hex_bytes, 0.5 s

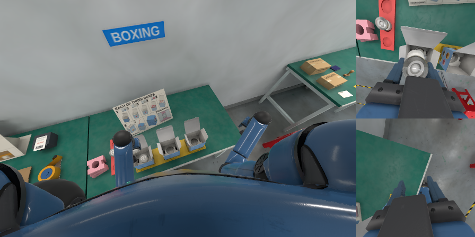R 455 733 346, 15 97 20, 73 3 -69, 60. L -267 714 203, -11 99 8, 95 9 29, 59. Base. Camera 991, 0 86 50, 100 0 0

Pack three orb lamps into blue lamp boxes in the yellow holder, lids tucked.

8008008008008008005D77B1EA28116EA7B47896ED800800800
